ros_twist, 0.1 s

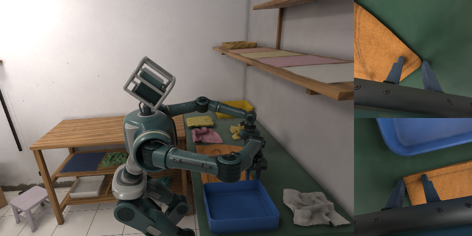R 504 -175 18, -6 0 -100, -100 6 6, 35. L 615 135 17, -2 -1 -100, 100 -6 -2, 37. Base. Camera 98 -1045 723, 7 93 -36, 99 -10 -7

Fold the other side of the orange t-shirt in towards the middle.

right_twist: {linear: {x: 0.000, y: 0.000, z: -0.020}, angular: {x: 0.00, y: 0.00, z: 0.00}}
right_gripper: {position: 0.035}
left_twist: {linear: {x: 0.000, y: -0.001, z: -0.020}, angular: {x: 0.00, y: 0.00, z: 0.00}}
left_gripper: {position: 0.037}
cmd_vel: {linear: {x: 0.000, y: 0.000}, angular: {z: 0.00}}
